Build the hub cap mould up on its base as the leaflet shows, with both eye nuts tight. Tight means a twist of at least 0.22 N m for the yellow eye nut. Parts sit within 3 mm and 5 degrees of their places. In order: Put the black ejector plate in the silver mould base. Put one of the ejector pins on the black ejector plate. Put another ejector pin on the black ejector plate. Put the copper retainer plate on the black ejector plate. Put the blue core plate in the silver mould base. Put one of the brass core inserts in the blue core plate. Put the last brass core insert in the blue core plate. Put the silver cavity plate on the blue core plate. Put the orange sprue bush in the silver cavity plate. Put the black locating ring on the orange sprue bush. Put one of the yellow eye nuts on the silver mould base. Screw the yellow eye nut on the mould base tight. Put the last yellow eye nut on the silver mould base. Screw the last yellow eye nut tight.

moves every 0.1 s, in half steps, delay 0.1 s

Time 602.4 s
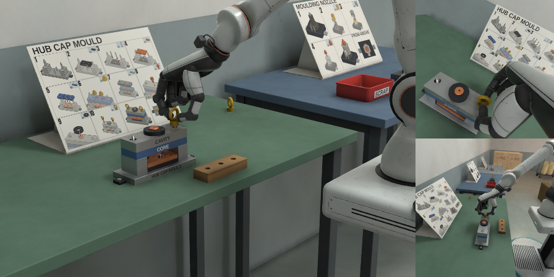C518 R479622658486597483423500563005t525547655i526582657m509564589r486561580l469560572e596506614

hold
R503498500500508500500
R504500498500518500500
R504500498500520500500
R503498500500520500500
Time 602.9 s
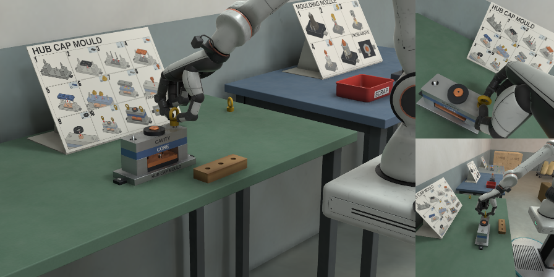C518 R480622658484597484428500569005t524547654i526582657m509564589r486561580l469560572e597505614

R504500498498524499500
R504500498501528498500
R504500498501530498500
R504498498500532500500
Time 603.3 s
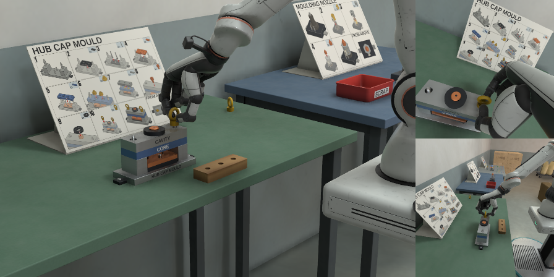C518 R480622657481597487442500582005t524547654i526582657m509564589r486561580l469560572e597505612

R504498498500532500500
R501498498501532498500
R502498497501542498500
R504500495500556500500
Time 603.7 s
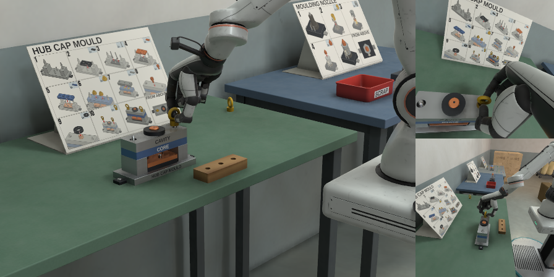C518 R480622657479597492465500594005t524547654i526582657m509564589r486561580l469560572e595506611

R504500495500552500500
R502500497500536497500
R501500498500518497500
R501500498498506499500
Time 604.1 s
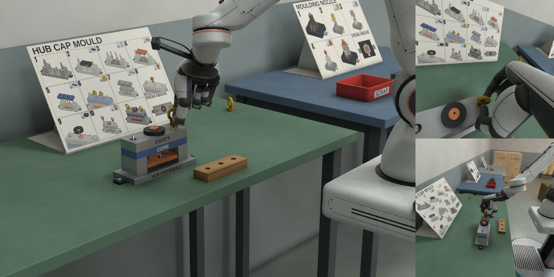C518 R480622657477597500497499600005t524547654i526582657m509564589r486561580l469560572e589507610

hold
R502500501
Rt502506498i501495498
Rt501503499i500498499
R502498501t500499500i500501500
R500496500501500498500
R501496498502502497500t500498500i500502500
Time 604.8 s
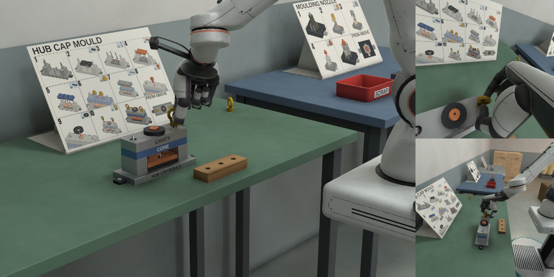C518 R480622657477597500498500600005t524547654i526582657m509564589r486561580l469560572e588507610

R501496496506502495500t500496500i499506500m500499503r500499502l500499502
R501494493511500493500t500491501i499511500m500499508r500500505l500500504
R499490489515500491500t500487502i498515500m500499508r500499506l501498505
R499488489517502491500t497485509i497516506m500500509r500499504l501497508
